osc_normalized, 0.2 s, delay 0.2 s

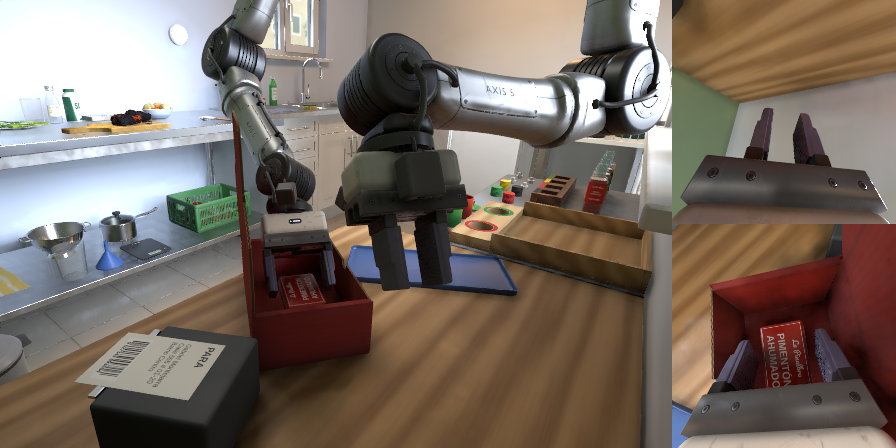R 339 -15 65, 43 57 -69, 80 -61 0, 70. L 424 194 188, 32 42 -85, -80 60 0, 28. Camera 706 319 346, -75 -56 -36, -61 79 3

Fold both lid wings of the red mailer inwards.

[-0.092, 0.009, 0.234, -0.060, 0.037, 0.000, -0.50, 0.000, 0.000, 0.000, 0.000, 0.000, 0.000, 0.41]
